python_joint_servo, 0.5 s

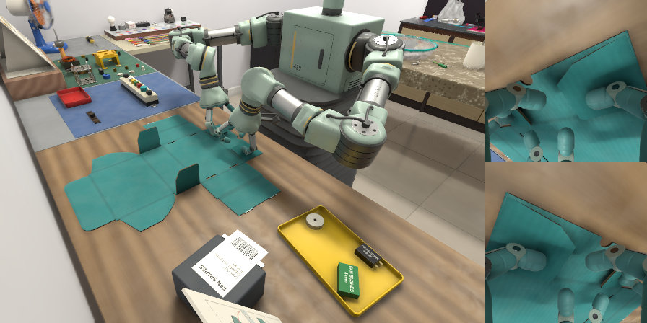R joints 81 38 -84 120 -118 88 144, 416 -66 20, -1 36 -93, -3 93 36, 44, tips 0 -31 132, 26 15 133, -26 15 132. L joints 75 30 -76 119 -127 97 148, 414 18 20, 0 -36 -93, -2 93 -36, 45, tips 0 31 133, 26 -15 132, -26 -15 132. Torso joints 243. Base. Camera 874 622 512, -50 -63 -60, -79 62 1
right.servo_j([1.415, 0.670, -1.458, 2.098, -2.055, 1.527, 2.506])
right.gripper.move(0.044)
right.move_thumb(0.000, -0.031, 0.132)
right.move_index(0.026, 0.015, 0.133)
right.move_middle(-0.026, 0.015, 0.132)
left.servo_j([1.311, 0.521, -1.327, 2.072, -2.215, 1.687, 2.583])
left.gripper.move(0.045)
left.move_thumb(0.000, 0.031, 0.133)
left.move_index(0.026, -0.015, 0.132)
left.move_middle(-0.026, -0.015, 0.132)
torso.move(0.243)
base.move(0.000, 0.000, 0.000)

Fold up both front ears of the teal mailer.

right.servo_j([1.496, 0.682, -1.444, 2.102, -2.003, 1.605, 2.477])
right.gripper.move(0.045)
right.move_thumb(0.000, -0.031, 0.133)
right.move_middle(-0.026, 0.015, 0.133)
left.servo_j([1.393, 0.530, -1.314, 2.083, -2.164, 1.761, 2.568])
